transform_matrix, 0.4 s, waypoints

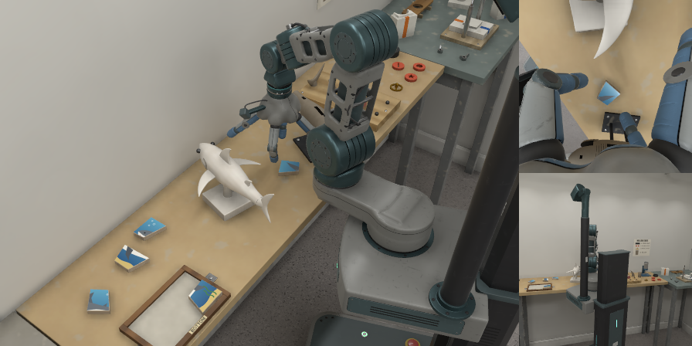R 383 -200 112, 0 1 -100, 3 -100 -1, 77, tips 0 -48 157, 124 0 138, 0 48 157, -124 0 138. Base. Camera 126 918 1058, 20 -71 -67, -97 -26 -1
matrix: 0.999 0.033 -0.003 0.383 0.033 -0.999 0.011 -0.200 -0.002 -0.011 -1.000 0.112; gripper: 0.077; thumb: 0.000 -0.048 0.157; index: 0.124 0.000 0.138; middle: 0.000 0.048 0.157; ring: -0.124 0.000 0.138
base: 0.000 0.000 0.000

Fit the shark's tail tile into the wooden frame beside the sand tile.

matrix: 1.000 -0.016 -0.001 0.357 -0.016 -1.000 0.003 -0.232 -0.001 -0.002 -1.000 0.045; ring: -0.124 0.000 0.139
